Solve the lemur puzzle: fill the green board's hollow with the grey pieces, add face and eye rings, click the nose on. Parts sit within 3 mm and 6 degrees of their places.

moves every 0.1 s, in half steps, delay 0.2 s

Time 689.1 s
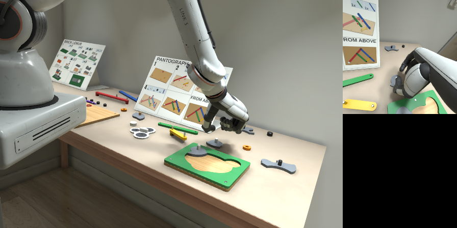C517 R551577459493594534594495534012t524543655i525591657m509562605r486557594l470556584e472434409

hold
R500500500
R500498500
hold
hold
hold
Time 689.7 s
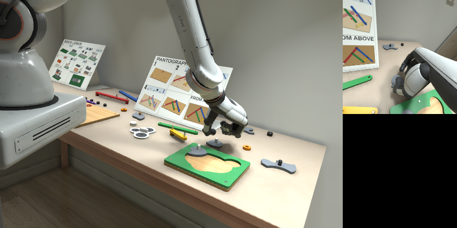C517 R552579460494594534595495532012t524543655i525591657m509562605r486557594l470556584e473436411

R497502500
R496508499499500502500
R496518499
R498524499t500503500i500497500
R498524499t500502499i500498499r500500499
R498516499t501505498i501496498m500500497r500501497l500500497
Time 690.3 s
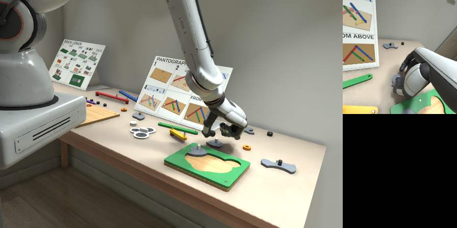C517 R551582460493594533595496532012t524543655i525590657m509562605r486557594l470556584e476438411

R497510500t500499500i500499500m500500501r500501500l500499500
R497506500t500501500i500498500m500501500r499500500l500499500
Rt500503499i500496499m500500496r500500497l500501497
Rt500499500i500499500m500500501r500500501l500500501
Rt500500501
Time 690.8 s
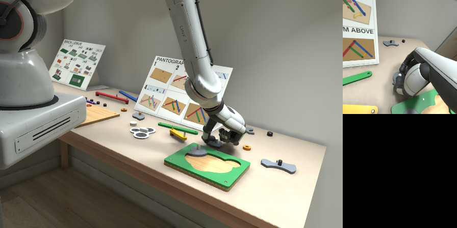C517 R551586460493594533595496532007t524546654i525587656m509562604r486557593l470555584e478440412

Rt500503501i500497501
hold
Rt500505500i501495500
Rt500504500i501495500
Rt500503500i501495500
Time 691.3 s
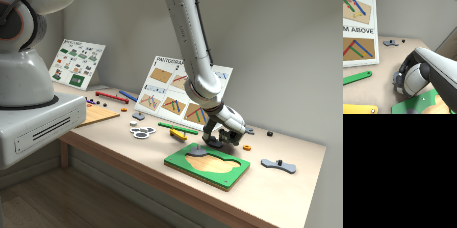C517 R551586460493594533595496532001t525550655i525583657m509561605r486557594l469555585e477440412

Rt500499499i500499499
Rt500501498i500498498m500500498r500500498l501501498
Rt500504497i500496497m500499495r500500496l501501496
Rt501505498r500500496
Rt501506498i501495498m500500495r500500496l501501496
